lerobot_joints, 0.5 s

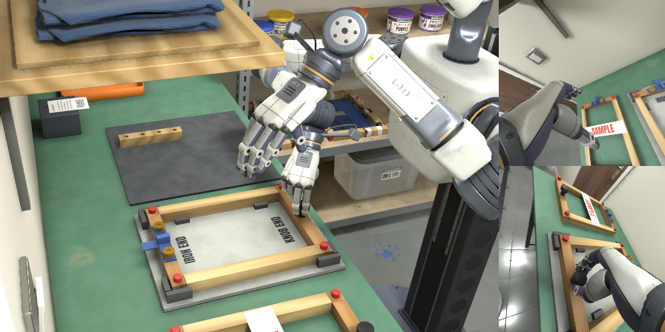R joints 80 37 -92 130 52 -63 48, 404 -1 76, 0 0 -100, 62 79 0, 26, tips 15 26 124, 24 66 126, 6 67 125, -10 42 56, -22 41 51. L joints 110 41 -71 84 71 -102 50, 611 254 412, 0 0 -100, -97 -24 0, 96, tips 15 12 123, 21 -106 124, 4 -106 125, -13 -107 122, -28 -104 102. Torso joints 628. Base. Camera 946 982 924, -31 -77 -56, -94 35 5
{"right_j1.pos": 79.9, "right_j2.pos": 36.7, "right_j3.pos": -91.6, "right_j4.pos": 129.7, "right_j5.pos": 52.4, "right_j6.pos": -62.6, "right_j7.pos": 47.9, "right_grip.pos": 27, "right_thumb_x.pos": 14.8, "right_thumb_y.pos": 25.8, "right_thumb_z.pos": 124.3, "right_index_x.pos": 24.1, "right_index_y.pos": 66.2, "right_index_z.pos": 126.0, "right_middle_x.pos": 5.7, "right_middle_y.pos": 66.7, "right_middle_z.pos": 125.0, "right_ring_x.pos": -10.1, "right_ring_y.pos": 42.5, "right_ring_z.pos": 55.9, "right_little_x.pos": -21.8, "right_little_y.pos": 41.4, "right_little_z.pos": 51.0, "left_j1.pos": 110.4, "left_j2.pos": 41.2, "left_j3.pos": -71.1, "left_j4.pos": 84.0, "left_j5.pos": 70.9, "left_j6.pos": -101.9, "left_j7.pos": 50.1, "left_grip.pos": 100, "left_thumb_x.pos": 15.1, "left_thumb_y.pos": 12.0, "left_thumb_z.pos": 123.1, "left_index_x.pos": 21.1, "left_index_y.pos": -105.7, "left_index_z.pos": 124.2, "left_middle_x.pos": 4.0, "left_middle_y.pos": -106.2, "left_middle_z.pos": 125.3, "left_ring_x.pos": -12.5, "left_ring_y.pos": -106.9, "left_ring_z.pos": 121.5, "left_little_x.pos": -28.1, "left_little_y.pos": -104.4, "left_little_z.pos": 102.2, "t1.pos": 628.2, "forward.pos": 0.0, "left.pos": 0.0, "turn_left.pos": 0.0}

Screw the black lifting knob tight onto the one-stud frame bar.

{"right_j1.pos": 80.0, "right_j2.pos": 37.1, "right_j3.pos": -91.4, "right_j4.pos": 128.7, "right_j5.pos": 55.3, "right_j6.pos": -60.4, "right_j7.pos": 42.3, "right_grip.pos": 38, "right_thumb_x.pos": 14.4, "right_thumb_y.pos": 19.8, "right_thumb_z.pos": 124.7, "right_index_x.pos": 24.1, "right_index_y.pos": 72.4, "right_index_z.pos": 126.0, "right_middle_x.pos": 5.7, "right_middle_y.pos": 73.0, "right_middle_z.pos": 125.6, "right_ring_x.pos": -10.0, "right_ring_y.pos": 41.3, "right_ring_z.pos": 57.1, "right_little_x.pos": -21.3, "right_little_y.pos": 41.2, "right_little_z.pos": 51.1, "left_j1.pos": 110.4, "left_j2.pos": 41.2, "left_j3.pos": -71.1, "left_j4.pos": 84.0, "left_j5.pos": 70.9, "left_j6.pos": -101.9, "left_j7.pos": 50.1, "left_grip.pos": 100, "left_thumb_x.pos": 15.1, "left_thumb_y.pos": 12.0, "left_thumb_z.pos": 123.1, "left_index_x.pos": 21.1, "left_index_y.pos": -105.7, "left_index_z.pos": 124.2, "left_middle_x.pos": 4.0, "left_middle_y.pos": -106.2, "left_middle_z.pos": 125.3, "left_ring_x.pos": -12.5, "left_ring_y.pos": -106.9, "left_ring_z.pos": 121.5, "left_little_x.pos": -28.1, "left_little_y.pos": -104.4, "left_little_z.pos": 102.2, "t1.pos": 628.0, "forward.pos": 0.0, "left.pos": 0.0, "turn_left.pos": 0.0}
